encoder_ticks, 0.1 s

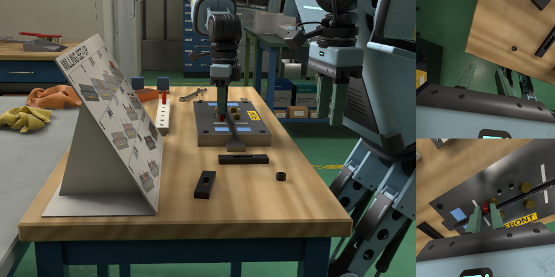R joints 123 21 -109 117 -89 72 -62, 382 -48 66, 0 0 -100, -40 -92 0, 21. L joints 128 95 -94 137 97 -98 42, 301 404 162, 0 0 -100, 0 -100 0, 44. Torso joints 432. Base. Camera 688 1178 375, -20 -93 -30, -98 21 2
3448,2282,809,3375,1032,2869,1341,21,3507,3131,980,3606,3149,930,2529,44,432,0,0,2048

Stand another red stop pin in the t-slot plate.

3463,2289,824,3380,1053,2883,1339,21,3507,3131,980,3607,3149,930,2529,44,432,0,0,2048
